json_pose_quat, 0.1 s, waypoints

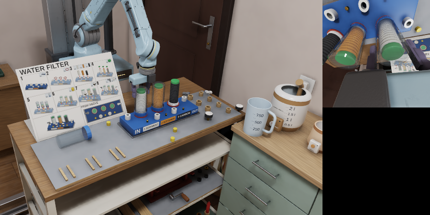R 562 46 962, 0 0 -100, 2 -100 0, 57. Base. Camera 1548 -616 1584, -69 52 -51, 58 81 5
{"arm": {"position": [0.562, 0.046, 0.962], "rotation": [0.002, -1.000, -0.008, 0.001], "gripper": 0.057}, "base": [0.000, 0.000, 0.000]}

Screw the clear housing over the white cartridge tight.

{"arm": {"position": [0.578, 0.043, 0.961], "rotation": [0.001, -0.973, 0.230, 0.004], "gripper": 0.050}, "base": [0.000, 0.001, 0.000]}
